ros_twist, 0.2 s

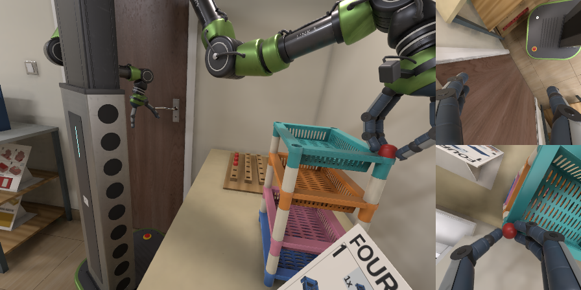R 47 -820 352, 3 5 -100, 47 88 6, 18, tips 0 -18 145, 12 18 146, -12 17 146. L 207 207 192, 29 -3 -96, -95 9 -29, 126, tips 0 75 145, 12 -74 147, -12 -74 147. Base. Camera -393 -796 437, 75 59 -31, 64 -76 8

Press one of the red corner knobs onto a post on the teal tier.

right_twist: {linear: {x: -0.001, y: 0.000, z: 0.004}, angular: {x: 0.00, y: 0.00, z: 0.00}}
right_gripper: {position: 0.026}
right_thumb: {thumb_x: 0.000, thumb_y: -0.030, thumb_z: 0.000}
right_index: {index_x: 0.000, index_y: 0.026, index_z: 0.001}
right_middle: {middle_x: 0.000, middle_y: 0.025, middle_z: 0.001}
left_twist: {linear: {x: 0.000, y: 0.000, z: 0.000}, angular: {x: 0.00, y: 0.00, z: 0.00}}
left_gripper: {position: 0.126}
left_thumb: {thumb_x: 0.000, thumb_y: 0.000, thumb_z: 0.000}
left_index: {index_x: 0.000, index_y: 0.000, index_z: 0.000}
left_middle: {middle_x: 0.000, middle_y: 0.000, middle_z: 0.000}
cmd_vel: {linear: {x: 0.000, y: 0.000}, angular: {z: 0.00}}
